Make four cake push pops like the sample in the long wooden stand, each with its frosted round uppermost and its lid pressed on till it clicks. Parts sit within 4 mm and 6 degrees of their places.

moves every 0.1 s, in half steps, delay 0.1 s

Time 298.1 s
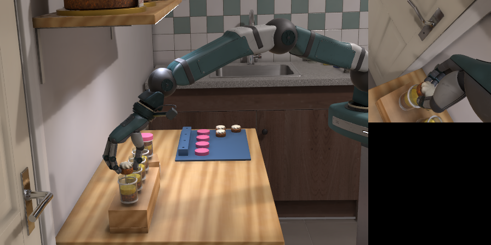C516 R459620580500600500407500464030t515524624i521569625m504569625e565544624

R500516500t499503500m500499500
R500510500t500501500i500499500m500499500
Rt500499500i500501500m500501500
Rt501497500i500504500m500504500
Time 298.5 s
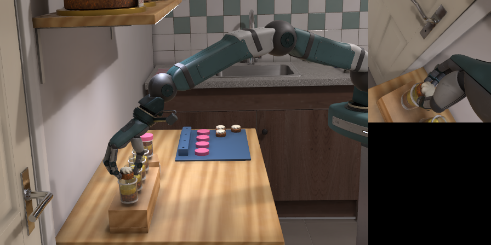C516 R459623580500600500407500464030t515523624i521569625m504569625e564545624

Rt500495500i500506500m500506500
Rt500492500i500509500m500508500
Rt500494500
hold
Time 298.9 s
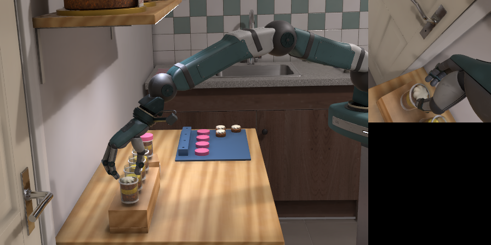C516 R459623580500600500407500464043t515518624i521576625m504576625e564545624

hold
hold
hold
hold
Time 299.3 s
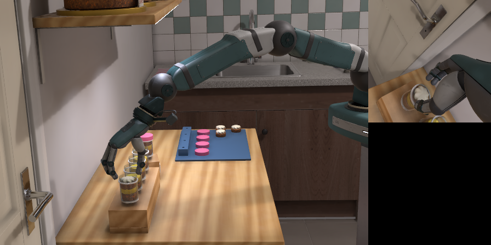C516 R459623580500600500407500464048t515515624i521579625m504578625e564545624

R508484518500502500500
R519468540500506500500
R531472568500508500500
R539488591500512500500
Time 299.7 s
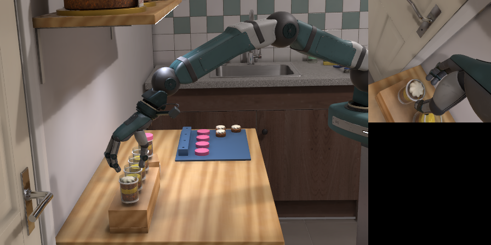C516 R462619586500600500406500467048t515515624i521579625m504579625e566539626

R543498601500514498500
R545500603500514498500
R546500605500514500500
R545498605500514500500
